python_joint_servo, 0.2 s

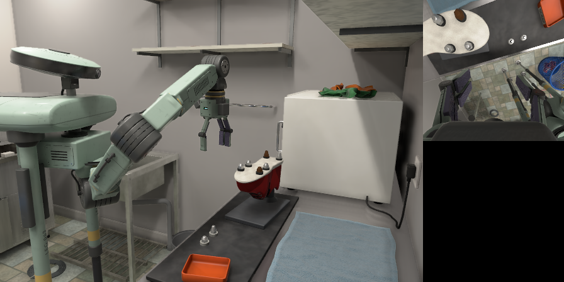R joints 45 124 -56 95 -49 115 -79, 586 103 1179, 0 0 -100, -52 -85 0, 89. Torso joints 617. Base. Camera 779 -895 1406, -19 96 -21, 98 20 0
arm.servo_j([0.790, 2.159, -0.975, 1.651, -0.859, 2.006, -1.381])
arm.gripper.move(0.089)
torso.move(0.617)
base.move(0.000, 0.000, 0.000)

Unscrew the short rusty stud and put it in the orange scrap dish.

arm.servo_j([0.776, 2.164, -1.010, 1.619, -0.878, 1.997, -1.042])
arm.gripper.move(0.054)
